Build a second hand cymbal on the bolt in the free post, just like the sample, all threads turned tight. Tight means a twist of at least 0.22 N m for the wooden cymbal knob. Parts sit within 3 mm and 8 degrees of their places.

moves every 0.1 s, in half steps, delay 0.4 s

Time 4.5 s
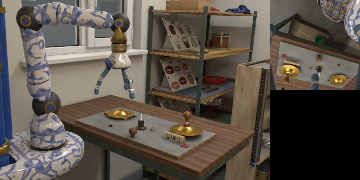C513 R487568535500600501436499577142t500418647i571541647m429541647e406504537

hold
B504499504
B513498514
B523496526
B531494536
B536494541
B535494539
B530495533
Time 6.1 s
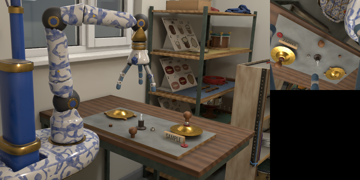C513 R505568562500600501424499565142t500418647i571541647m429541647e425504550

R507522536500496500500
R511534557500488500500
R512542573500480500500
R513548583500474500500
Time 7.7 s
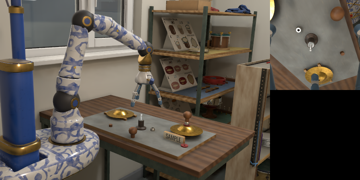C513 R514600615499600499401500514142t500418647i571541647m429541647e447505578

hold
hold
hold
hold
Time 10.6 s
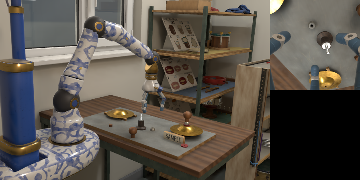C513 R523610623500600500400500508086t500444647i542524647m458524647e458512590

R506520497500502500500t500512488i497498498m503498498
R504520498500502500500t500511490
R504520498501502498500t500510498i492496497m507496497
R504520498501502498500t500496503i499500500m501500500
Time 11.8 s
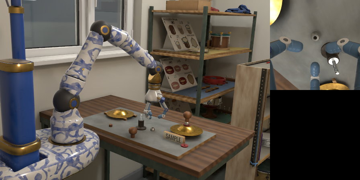C513 R527622621500600500401500513043t500469633i524514632m475514632e464515593

hold
hold
R499518497
R498538496e510512515
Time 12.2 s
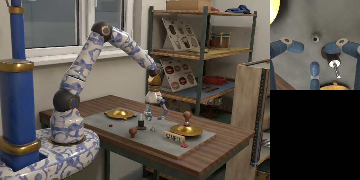C513 R527624621500600500401500513041t500471633i524514632m476514632e465516594

R498552499e516518521
R499558502e523520520
R500548500e520518514
R500530500e511512509
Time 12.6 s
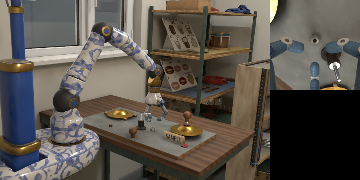C513 R526627621500600500401500513042t500471633i525514632m475514632e465516594

R498514499e505506503
Re502500501
hold
hold
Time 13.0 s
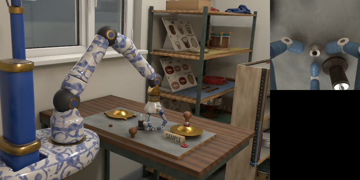C513 R526638621500600500401500513042t500471633i525514632m475514632e469521599

Rt500504500i498499500m502499500
R500500500t500507500i496498500m504498500
Rt500506500
Rt500504500i496498500m504498500
Rt500502500i496498500m504498500
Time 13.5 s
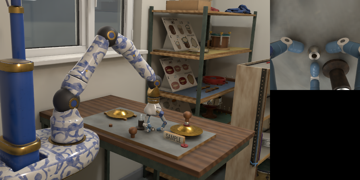C513 R526639620500600500401500513042t500471633i525514632m475514632e470521599

Rt500502500i496498500m504498500
Rt500503500i496498500m504498500
Rt500503500i496498500m504498500
Rt500504500i496498500m504498500
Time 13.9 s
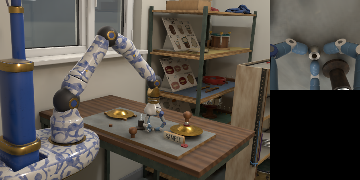C513 R526639620500600500401500513032t500477633i521512632m479512632e470521599

Rt500504500i496497500m504498500
Rt500499500i501500500m504497500
Rt500501498i498498498m502499498
Rt500504497i494496496m505497496
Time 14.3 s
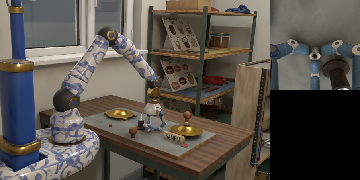C513 R526639620500600500401500513024t500480633i517510632m483510632e470521599

Rt500505497i492496496
hold
Ri494496496m505498497
hold
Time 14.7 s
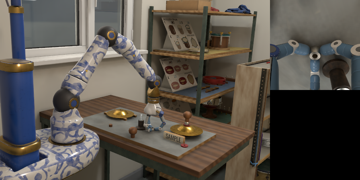C513 R526639621500600500401500513021t500481633i516509633m486508633e470521599

hold
R503488502i494496496
R508478507m506497497
R521478516t500505497
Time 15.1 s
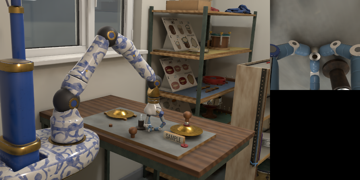C513 R526639620500600500401500513019t500482632i515509632m486508632e470521599

R536482530502502501500i493496495m506497496
R550488542
R558496549i493495495
R553506544
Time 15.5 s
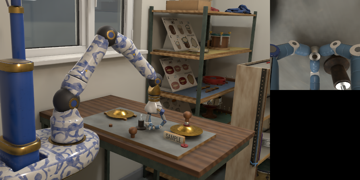C513 R528636622500600500401500513019t500482632i515509632m486508632e470521599

R545512535t500506497i492495495m507497496
R528514520
R514516512e508520514
R504510505
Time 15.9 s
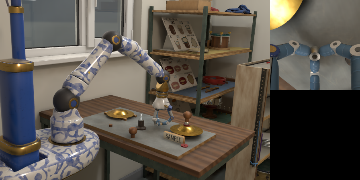C513 R538634631499600500401499514018t500482632i515509632m486508632e475526602

hold
hold
hold
R500500500
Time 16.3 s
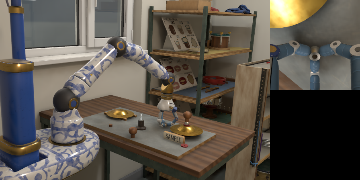C513 R544637635499600500401499514018t500482632i515509632m486508632e480533606

R500502500
R500504500498500499500
R500506500
R500504500
R500502500
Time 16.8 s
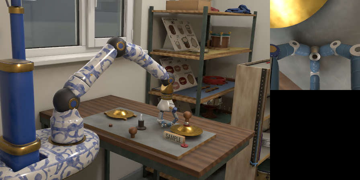C513 R544638635500600501401500514018t500482632i515509632m486508632e480534607

R500502500
hold
hold
Rt500504497i494496496m505498497
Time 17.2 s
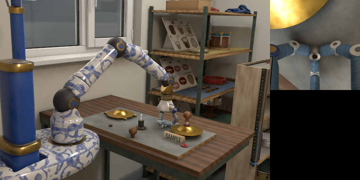C513 R544639635500600500401500514018t500482632i515509632m486508632e480534607

Rt500501499i498498499m502499499
Rt500499500i501500500m499500500
Rt500499500i501501500m499501500
Rt500498500i501501500m498501500
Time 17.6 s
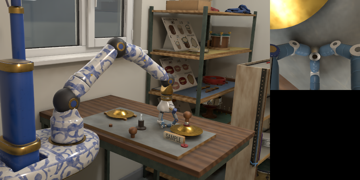C513 R544639635500600500401500514018t500482632i515509632m486508632e480534607

Rt500498500i502501500m498501500
Rt500494500i505503500m495503500
Rt500491500i508505500m492505500
Rt500493500i507504500m492505500
hold
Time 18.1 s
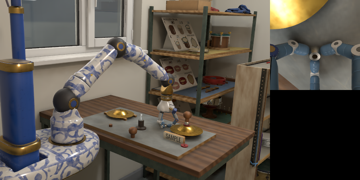C513 R544639635500600500401500514023t500480632i517510632m484509632e480534607

R500498500
R500490500
R500480500
R499470497
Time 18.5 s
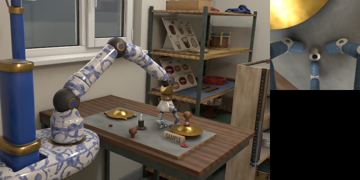C513 R544639635500600500401500514038t500472632i523514632m477513632e480534607

R499458497
R500442500
R500428500
R500426500
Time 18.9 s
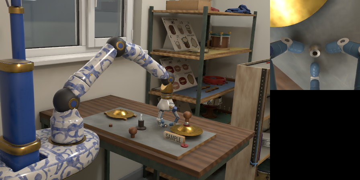C513 R544636635500600500401500514042t500471632i525515632m475514632e480533607

R498430499
R500442500
R500460500
R500478500
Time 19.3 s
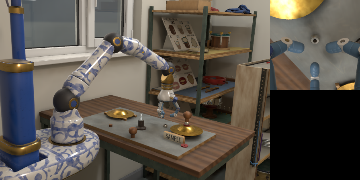C513 R544623635500600500401500514042t500471632i525515632m475514632e476529604

hold
hold
hold
Rt500496502i503502502m497502503
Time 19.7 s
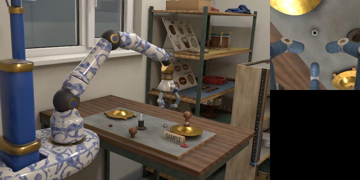C513 R544612635500600500401500514042t500471632i525515632m475514632e474525601

Rt500478509i519511510m481511511
Rt500448508i546526510m455526510
Rt500436496i561535496m440535496
Rt500446486i551530485m449530485
Ri529517484
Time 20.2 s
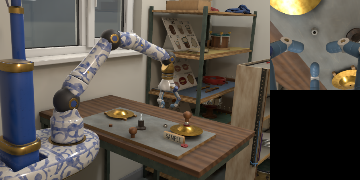C513 R544611635500600500401500514047t500468634i527516634m473515634e474525601

Rt500487492
Rt500495497i504502497
hold
R493502505t500506505i494496504m506496504
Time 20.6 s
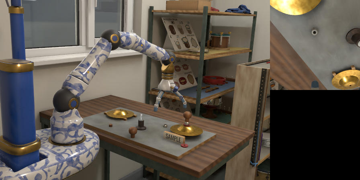C513 R544611635500600500401500514142t500404635i584549637m416548637e474525601

R478504515500502500500t500512510i489493508m510494508e482494511
R458506529500506500500t500503502i497498503m503498503
R440510542500512500500t500501500i499500500m501499500
R429512549500518500500t500503503i497498502m502499501
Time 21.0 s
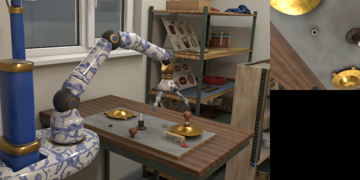C513 R543611635500600500401500514142t500392627i595555629m406555630e474525601

R421514554500522500500t500503503i497498501m503499501
R416514558500522500500t500503504i496498503m504498503
R416514558500522500500t500503502i496498503m504498503
R416514558500524500500t500507504i491495506m509495506e457498524
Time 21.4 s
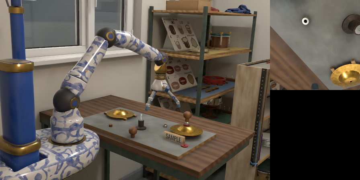C513 R533613642500600500402500521142t500398632i588551634m412551634e468523603

R416514558499524502500t500501500i500500501m500499500e456502526
R415516560501522503500i502501499m498501499e458504525
R416516558502522501500
R419514558500522500500
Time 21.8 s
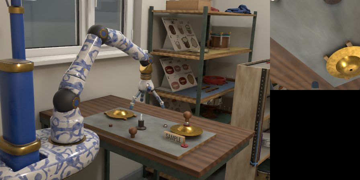C513 R517616653501600500406501535142t500402637i584549637m416549637e459520607

R424512553500520500500
R435512546502514501500
R452508532502508501500
R470504520
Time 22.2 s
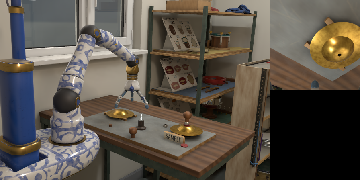C513 R496620668501600500415500553142t500403637i584548638m416548637e449521612

hold
hold
hold
R500500500
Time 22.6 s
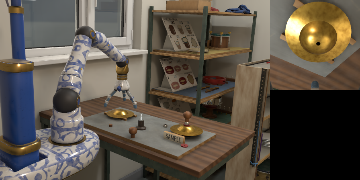C513 R483622676501600500421500561142t500403637i584548637m416549637e443523616

R500504500
R501520498
R499540497
R499552497
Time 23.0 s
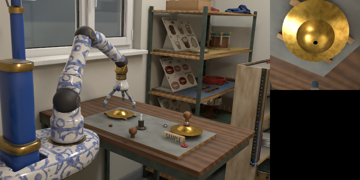C513 R483622677500600500421500561142t500403637i584548637m416549637e442523616

R498554499
R500542500
R501526498
R499512497
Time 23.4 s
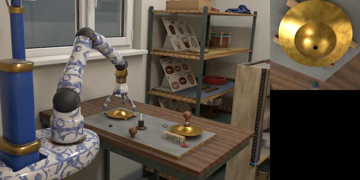C513 R483628677500600500421500561142t500403637i584548637m416549637e443524618

Re494502503
hold
hold
hold
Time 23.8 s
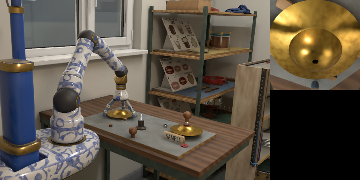C513 R483637676500600500421500561142t500403637i584548637m416549637e445527621

hold
Rt500504503i495497504m506497504
hold
Rt500504503i495497504m505497504
Rt500504503i495497503m504498503
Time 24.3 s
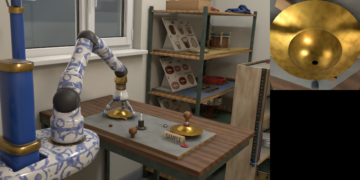C513 R483637676500600500421500561142t500403637i584548637m416549637e444528622

Rt500504503i495497503m503498503
Rt500504503i496498503m504497503
Rt500504502m505497503
Rt500504502i496498502m505497503
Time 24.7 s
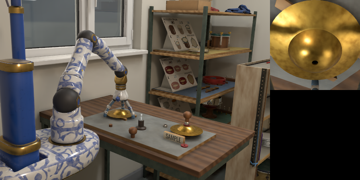C513 R483637676500600500421500561142t500407640i579546641m421546641e444528622

Rt500504502i499499500m505497503
Rt500502501i493496503m505497502
Rt500510504i483490507m516491506
Rt500518506i472484509m527484508
Rt500521506i470482509m529483508
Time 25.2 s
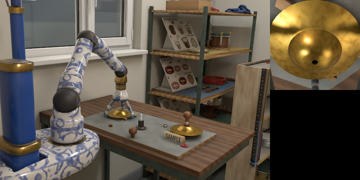C513 R483636676500600500421500561142t500413644i576544643m425543644e444528622

Ri471483508
Rm528484507
Ri471482508
hold
R500502500
R500498500
R500494500
R501492498
R501490498
hold
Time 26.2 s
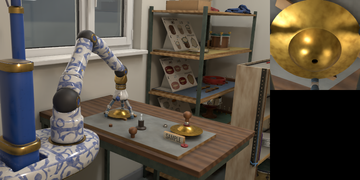C513 R483636677500600501421500561142t500414644i574543644m428542645e444527621

Ri472481507m525485506
hold
R500498500
R500502500t500517505i477484507m520489506
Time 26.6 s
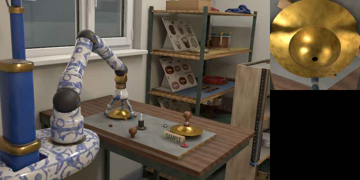C513 R483635676500600500421500561142t500414644i573543645m429541646e444527621

R499506502t500514505i481486507m516491505
R499508502502500501500t500513504i483487506m513493504
Rt500512504i485488506m511494504
Rt500511504i485489506m509495504
Ri486490506m508495503
Ri487490505m507495503
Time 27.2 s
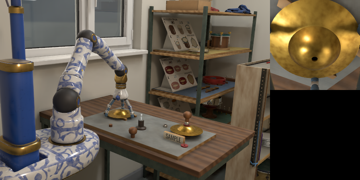C513 R483635676500600500421500561142t500413644i574542645m429540646e444527621

R499504502t501510504i488491505m507496503
R495504504t501510504m506496502
R490504510t501511504
R482502515t501511504i489492505
R479502518t501511504m505497502
R479502518t501511504
